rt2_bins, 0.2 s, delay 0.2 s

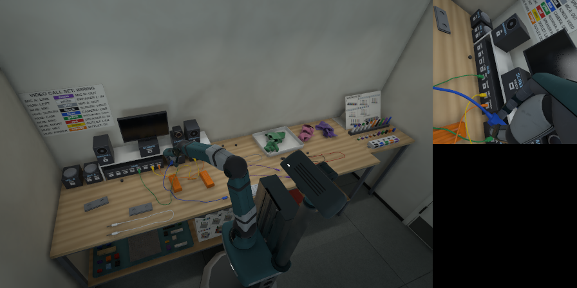R 307 -511 277, -14 -22 -97, 68 -73 7, 5, tips 16 32 124, 16 59 126, 7 45 62. Base. Camera 414 500 1282, -27 -70 -66, -94 33 3

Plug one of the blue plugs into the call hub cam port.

0 134 132 128 128 128 131 255 128 128 128 128 128 128 128 128 128 128 128 123
